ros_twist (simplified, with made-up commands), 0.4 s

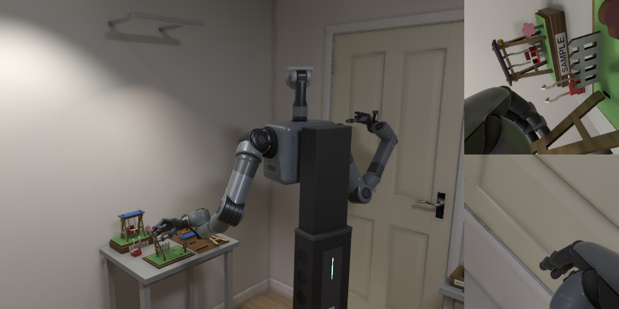R 243 -533 601, 94 35 3, 34 -92 20, 96, tips 17 -13 122, 29 106 123, 6 107 125, -18 107 121. L 361 536 111, -20 90 -38, -97 -25 -8, 26, tips 17 -26 123, 25 -67 125, 6 -69 124, -13 -42 56. Base. Camera -1169 1048 776, 85 -50 -18, -51 -86 0

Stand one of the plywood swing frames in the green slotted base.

right_twist: {linear: {x: 0.000, y: 0.000, z: 0.000}, angular: {x: 0.00, y: 0.00, z: 0.00}}
right_gripper: {position: 0.096}
right_thumb: {thumb_x: 0.000, thumb_y: 0.000, thumb_z: 0.000}
right_index: {index_x: 0.000, index_y: 0.000, index_z: 0.000}
right_middle: {middle_x: 0.000, middle_y: 0.000, middle_z: 0.000}
right_ring: {ring_x: 0.000, ring_y: 0.000, ring_z: 0.000}
left_twist: {linear: {x: -0.001, y: 0.003, z: -0.013}, angular: {x: 0.00, y: 0.00, z: 0.00}}
left_gripper: {position: 0.011}
left_thumb: {thumb_x: 0.000, thumb_y: 0.000, thumb_z: 0.000}
left_index: {index_x: 0.000, index_y: 0.000, index_z: 0.000}
left_middle: {middle_x: 0.000, middle_y: 0.000, middle_z: 0.000}
left_ring: {ring_x: 0.000, ring_y: 0.000, ring_z: 0.000}
cmd_vel: {linear: {x: 0.000, y: 0.000}, angular: {z: 0.000}}
